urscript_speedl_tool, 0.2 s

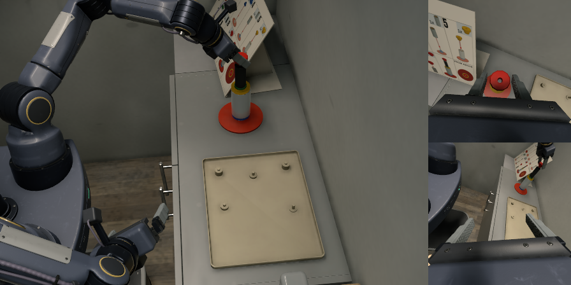R -185 803 486, 7 57 82, 87 -43 23, 110. L 36 834 1028, 57 78 26, 41 0 -91, 52. Base. Camera 1074, -3 76 65, 100 4 0

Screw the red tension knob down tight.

speedl(in_tool([0.000, 0.000, 0.000, 0.00, 0.00, 0.00]), a=5) # right
rq_move(0) # right
speedl(in_tool([0.000, -0.002, -0.002, 0.16, -0.64, -0.24]), a=5) # left
rq_move(135) # left
set_base([0.000, 0.000, 0.00])
